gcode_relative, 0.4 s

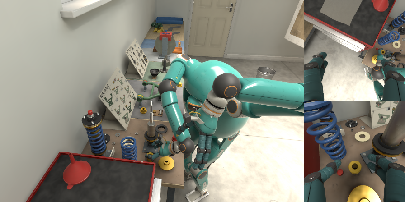R 449 87 86, 45 -65 -61, -83 -56 0, 63, tips 0 -41 145, 12 40 146, -12 40 146. L 450 367 412, 36 -6 -93, -17 -99 0, 126, tips 0 75 145, 12 -74 147, -12 -74 147. Base. Camera 741 686 895, -36 -73 -58, -90 44 0

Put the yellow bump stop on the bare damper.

T1 G91 G1 X0.0 Y-0.2 Z-40.6 A-0.6 B-0.3 C0.0 S63.7
